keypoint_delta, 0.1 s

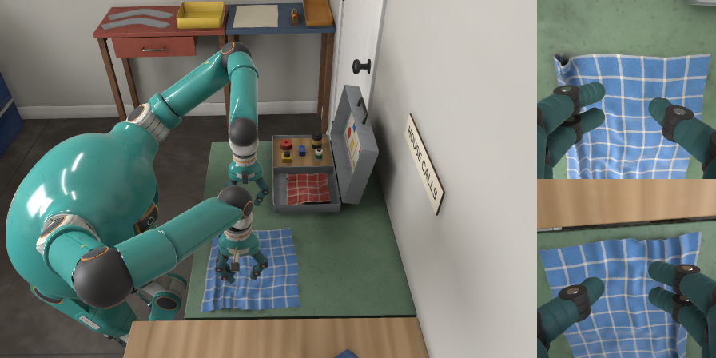R -83 874 660, 0 100 -1, -100 0 2, 34, tips 0 -26 145, 12 25 147, -12 25 146. L -79 875 911, -1 100 0, 100 1 -1, 34, tips 0 26 146, 12 -25 147, -12 -25 147. Base. Camera 1014, -1 66 75, 100 2 0

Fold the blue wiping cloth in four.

R501511502504500500495500500t500500500i500500500m500500500 L498511498505499500496499499t500500500i500499500m500500500 B500500500
